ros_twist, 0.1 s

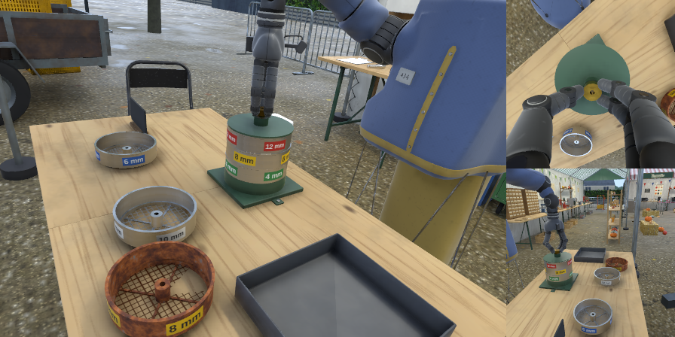R 654 -40 215, -2 1 -100, 53 85 0, 21, tips 0 -22 176, 15 21 178, -15 22 178. Camera 1049 622 445, -45 -76 -46, -88 46 9

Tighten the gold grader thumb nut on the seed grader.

twist: {linear: {x: -0.004, y: 0.000, z: 0.002}, angular: {x: 0.00, y: 0.00, z: 0.00}}
gripper: {position: 0.006}
thumb: {thumb_x: 0.000, thumb_y: -0.066, thumb_z: 0.035}
index: {index_x: 0.000, index_y: 0.057, index_z: 0.026}
middle: {middle_x: 0.000, middle_y: 0.062, middle_z: 0.028}
